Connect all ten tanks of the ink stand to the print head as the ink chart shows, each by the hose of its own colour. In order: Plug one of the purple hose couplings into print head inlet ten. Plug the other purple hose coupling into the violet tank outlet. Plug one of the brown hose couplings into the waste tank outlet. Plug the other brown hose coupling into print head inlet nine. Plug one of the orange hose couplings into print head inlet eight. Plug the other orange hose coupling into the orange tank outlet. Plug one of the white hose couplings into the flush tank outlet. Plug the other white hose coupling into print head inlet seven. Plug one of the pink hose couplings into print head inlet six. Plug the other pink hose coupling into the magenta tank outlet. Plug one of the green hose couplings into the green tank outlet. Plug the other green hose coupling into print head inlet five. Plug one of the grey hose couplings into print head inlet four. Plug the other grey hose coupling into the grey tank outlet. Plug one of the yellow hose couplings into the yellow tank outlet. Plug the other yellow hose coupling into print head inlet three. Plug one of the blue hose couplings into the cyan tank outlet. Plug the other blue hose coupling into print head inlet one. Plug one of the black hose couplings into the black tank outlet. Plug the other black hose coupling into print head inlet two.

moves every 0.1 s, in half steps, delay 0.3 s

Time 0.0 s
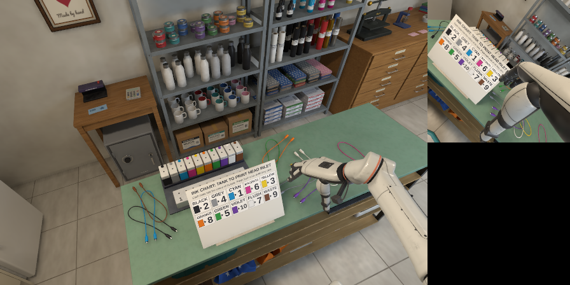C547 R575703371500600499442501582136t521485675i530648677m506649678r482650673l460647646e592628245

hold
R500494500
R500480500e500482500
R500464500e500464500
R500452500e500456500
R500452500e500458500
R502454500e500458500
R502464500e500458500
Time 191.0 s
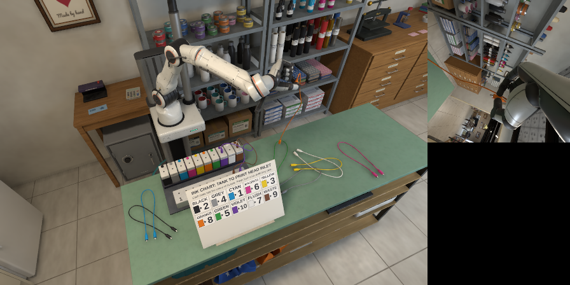C547 R584658483594532516484500599000t526553654i527580657m509564589r485561579l469560572e452623507

R410550452499504509500
R410560452498504511500
R411566450500504512500
R414570452499504513500
R416574453499504513500
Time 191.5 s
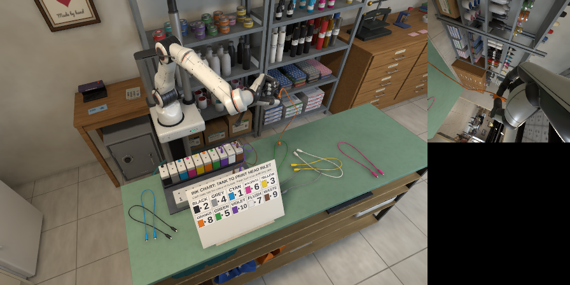C547 R562669471592536512487500599000t526553654i527580657m509564589r485561579l469560572e443620507

R417572456499504513500
R416572453499506513500
R416572453498506515500
R414572452498506515500
R413572451499504513500
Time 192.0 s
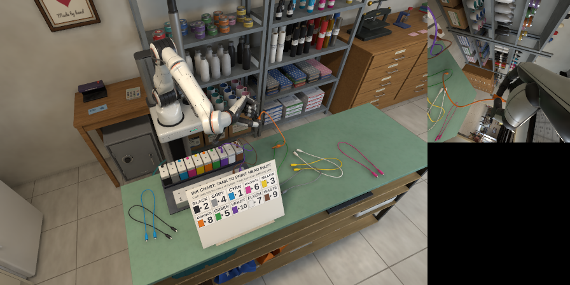C547 R539689457589545507492500600000t526553654i527580657m509564589r485561579l469560572e437619503

R412572453499504513500
R416574453499506513500
R421576456500506512500
R435582465498504511500
R455584474499504509500
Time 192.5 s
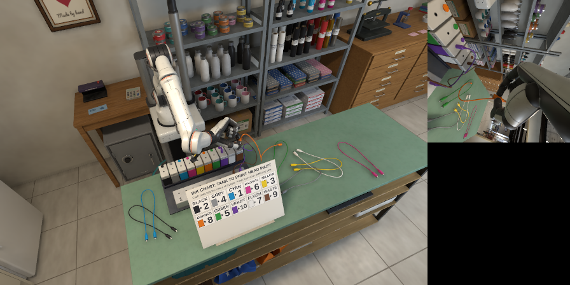C547 R517709444584554503497500600000t526553654i527580657m509564589r485561579l469560572e433622496

R473582486498504508500
R487572494499504506500
R493558500499502506500
R496544502
R499522502
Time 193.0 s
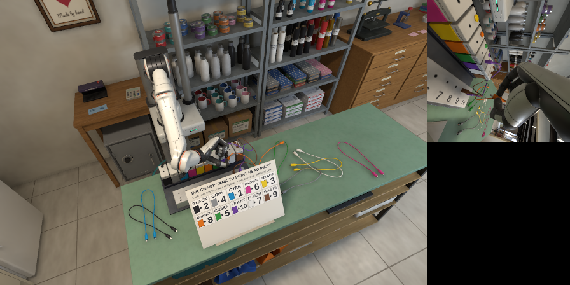C547 R504732436581559500500500600000t526553654i527580657m509564589r485561579l469560572e431628485

hold
hold
hold
hold
hold
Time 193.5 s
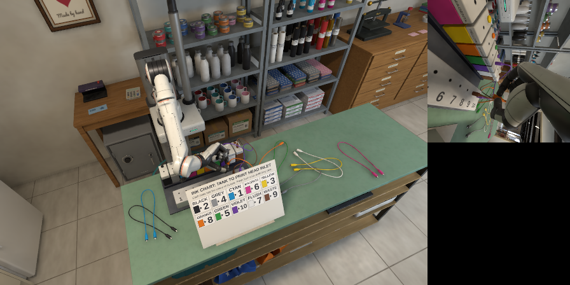C547 R504740436579561499501501600000t526553654i527580657m509564589r485561579l469560572e432631481

hold
R499500502
hold
R499498502
hold
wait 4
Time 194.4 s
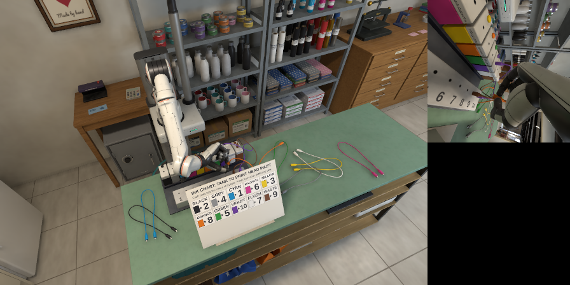C547 R504740436579561499501501600000t526553654i527580657m509564589r485561579l469560572e432631481

R499514502499500497500
R499530502501500494500
R500542500502502492500
R500546500504502490500
R499548502504502490500
R499546502501502491500
R499536502
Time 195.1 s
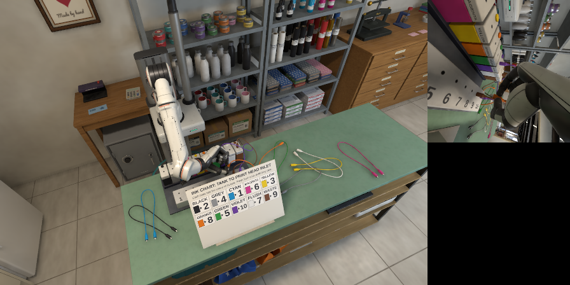C547 R504745436581558499501500600000t526553654i527580657m509564589r485561579l469560572e433635478

R499526502501500498500
R500516500
R499512502
R499508502
R497506501
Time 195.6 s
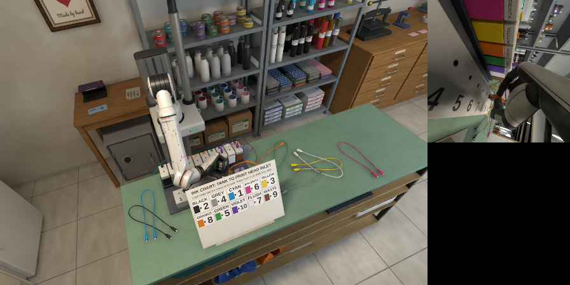C547 R505756436585553500502497600000t526553654i527580657m509564589r485561579l469560572e434642471

R494502501
R492500502
R488500500
R486500501
R480502502
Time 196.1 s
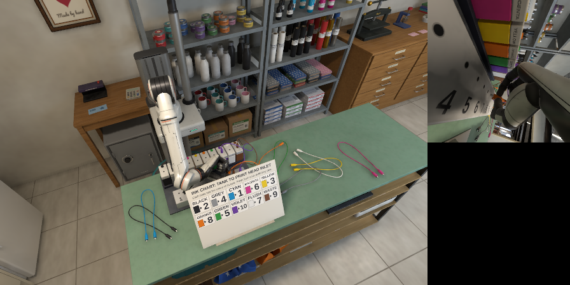C547 R504759436585553500502497600000t525553654i527580657m509564589r485561579l469560572e434644469

R477502500
hold
R494504499
Ri504478486
R497504501497500501500
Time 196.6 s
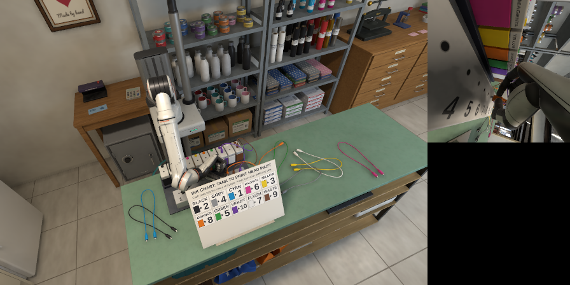C547 R502759436585553500502497600000t524554654i527581658m509564589r485561579l469560572e432643469

R497502501
hold
R497500501
hold
hold
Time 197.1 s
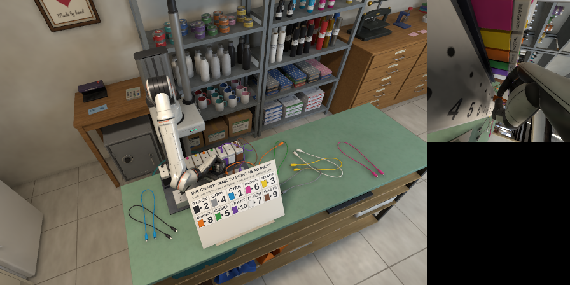C547 R501759436585553499502498600000t523554654i526581658m509564589r485561579l469560572e432643469

hold
hold
R497504501
R499506502
R499508502
R499510502
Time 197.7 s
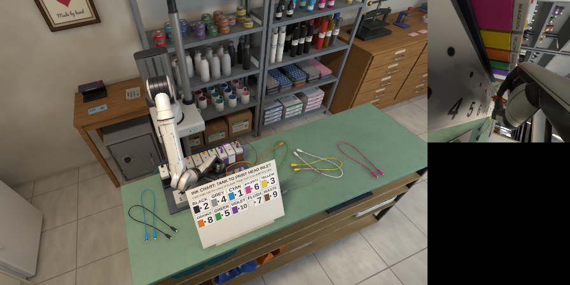C547 R501759436585553499502498600000t523554654i526581658m509564589r485561579l469560572e432643469

R500512500
R500514500
R500516500
R500516500
hold
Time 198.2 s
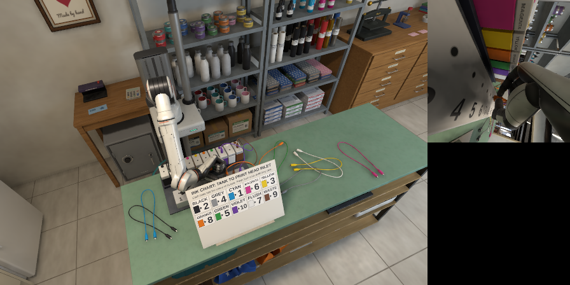C547 R501760436585553499502498600000t523554654i525581658m509564589r485561579l469560572e433644469

Rt505521488i505477485
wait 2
R498504499t502511494i502488493
R498498499t500501500i500499500
R497496501t500499500i500501500
R494490501t500498500i500502500
R488480500t500497500i500502500
R483470501t500496500i500503500
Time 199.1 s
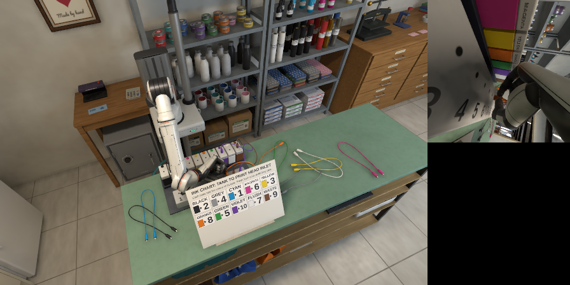C547 R501761436585553500502497600000t523554654i526581658m509564589r485561579l469560572e433645468

R480458502t501491500i499508499m500499506r500498505l501498504
R482444503t501489501i499510499m500497510l500498504
R485426502i499508499m500498512r500498510l501497508
R487408502m500500509r500499507l500499505
R492396502m500501507r500500505l501500505
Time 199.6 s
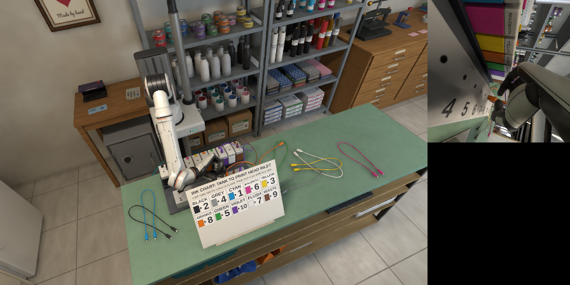C547 R498755435585553499502498600005t523549654i525586658m509564590r485560580l469559573e430640471

R493394503r500500503l501500502
R496412502r500500503l501500502
R499434502l500500502
R499466502m500500501r500499502l500500502
hold
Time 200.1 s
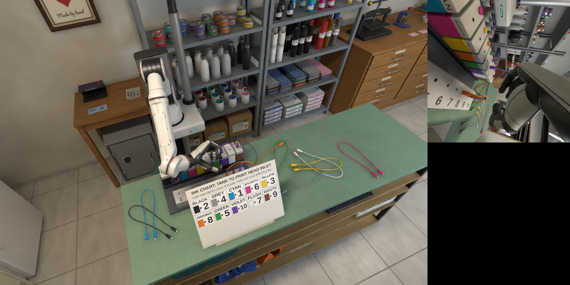C547 R495731436584554499503498600017t524540655i524594657m509562604r486558590l469557581e427629483

Rr500499501l501499501
Rl501499501
R502496504
R513482513498498499500
R526466523493492500500
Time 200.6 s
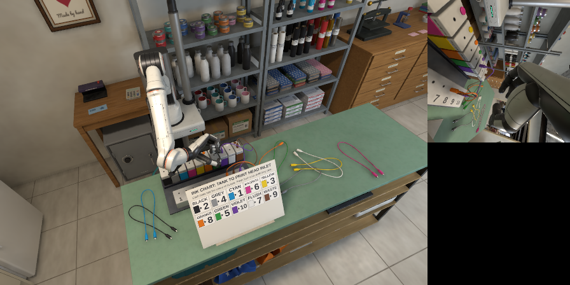C547 R495722436585553499502498600017t524540655i524594657m509562605r486557593l469556584e426626487

R538460533480482506500
R545462537468472511500
R549468539462464512500
R547476538459462513500
R544482536462464512500
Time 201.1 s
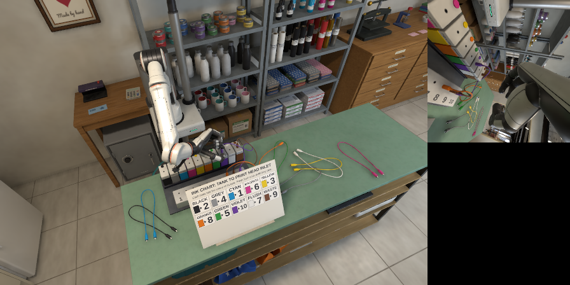C547 R500717440584555501495505600017t524540655i524594657m509562605r486557594l470555584e428623492

R545486537462462512500
R544490536463462510500
R544490536461462509500
R542492535463462508500
R542494535463462508500
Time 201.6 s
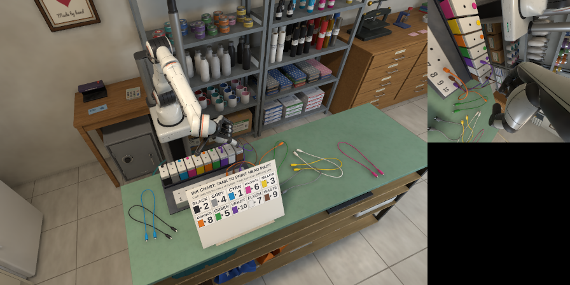C547 R513712450576565507460537584017t524540655i524594657m509562605r486557594l470555584e433617505

R540496534463462508500
R540494534464462506500
R539496536464462506500
R537496535465462504500
R539496536465460504500
